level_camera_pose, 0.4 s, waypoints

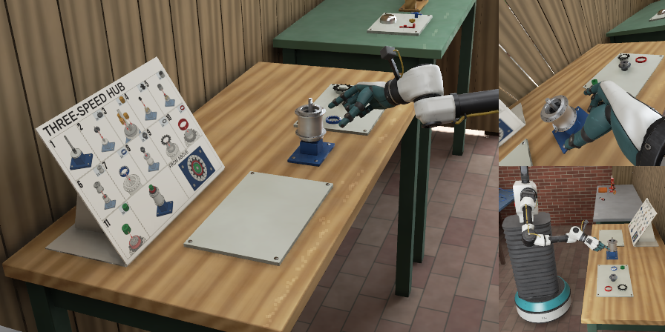R 170 636 1518, -82 56 -9, -10 1 99, 71, tips 15 -12 123, 15 106 124, 6 43 77, -10 40 66, -22 39 60. Base. Camera 735, -3 45 89, 100 6 0
R543659630418556491490501599071t500500500i500500500m500500500r500500500l500500500 B500500500

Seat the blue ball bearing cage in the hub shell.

R543660633420560490488501599051t500517500i499489502m500500498
